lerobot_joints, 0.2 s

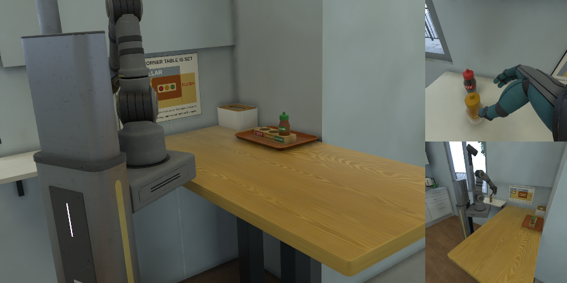R joints -36 0 17 136 -90 -33 116, 176 384 144, -54 37 -76, 57 82 0, 58, tips 12 3 104, 18 74 105, 3 74 105. Torso joints 495. Base. Camera -800 -792 414, 81 52 -26, 53 -85 -6
{"j1.pos": -36.3, "j2.pos": 0.1, "j3.pos": 17.0, "j4.pos": 135.8, "j5.pos": -90.2, "j6.pos": -32.8, "j7.pos": 116.4, "grip.pos": 72, "thumb_x.pos": 12.5, "thumb_y.pos": 3.4, "thumb_z.pos": 104.4, "index_x.pos": 18.0, "index_y.pos": 74.3, "index_z.pos": 105.2, "middle_x.pos": 3.3, "middle_y.pos": 74.5, "middle_z.pos": 105.1, "t1.pos": 495.2, "forward.pos": 0.0, "left.pos": 0.0, "turn_left.pos": 0.0}

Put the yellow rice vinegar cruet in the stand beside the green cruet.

{"j1.pos": -37.9, "j2.pos": 2.4, "j3.pos": 18.6, "j4.pos": 136.6, "j5.pos": -82.8, "j6.pos": -30.4, "j7.pos": 110.2, "grip.pos": 72, "thumb_x.pos": 12.6, "thumb_y.pos": 3.7, "thumb_z.pos": 104.4, "index_x.pos": 18.0, "index_y.pos": 74.5, "index_z.pos": 105.2, "middle_x.pos": 3.4, "middle_y.pos": 74.6, "middle_z.pos": 105.1, "t1.pos": 495.1, "forward.pos": 0.0, "left.pos": -0.1, "turn_left.pos": 0.0}
